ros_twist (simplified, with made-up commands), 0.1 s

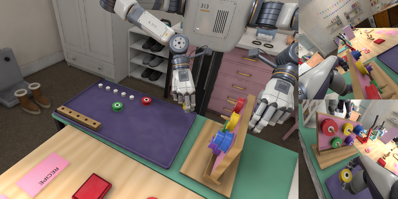R 493 30 80, -7 15 -99, 90 44 0, 35, tips 15 20 124, 23 70 125, 6 69 125, -10 41 57, -21 41 52. L 587 237 162, 28 -16 -95, -96 4 -29, 46, tips 15 -16 124, 23 -77 125, 7 -77 125, -10 -40 66, -21 -39 59. Base. Camera 1086 122 535, -73 -31 -60, -43 90 6

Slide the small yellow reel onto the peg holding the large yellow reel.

right_twist: {linear: {x: 0.042, y: 0.017, z: 0.050}, angular: {x: 0.48, y: 0.26, z: -0.40}}
right_gripper: {position: 0.020}
right_thumb: {thumb_x: 0.000, thumb_y: 0.000, thumb_z: 0.000}
right_index: {index_x: 0.000, index_y: 0.000, index_z: 0.000}
right_middle: {middle_x: 0.000, middle_y: 0.000, middle_z: 0.000}
right_ring: {ring_x: 0.000, ring_y: 0.000, ring_z: 0.000}
right_little: {little_x: 0.000, little_y: 0.000, little_z: 0.000}
left_twist: {linear: {x: 0.000, y: 0.000, z: 0.000}, angular: {x: 0.00, y: 0.00, z: 0.00}}
left_gripper: {position: 0.046}
left_thumb: {thumb_x: 0.000, thumb_y: 0.000, thumb_z: 0.000}
left_index: {index_x: 0.000, index_y: 0.000, index_z: 0.000}
left_middle: {middle_x: 0.000, middle_y: 0.000, middle_z: 0.000}
left_ring: {ring_x: 0.000, ring_y: 0.000, ring_z: 0.000}
left_little: {little_x: 0.000, little_y: 0.000, little_z: 0.000}
cmd_vel: {linear: {x: 0.000, y: 0.000}, angular: {z: 0.00}}
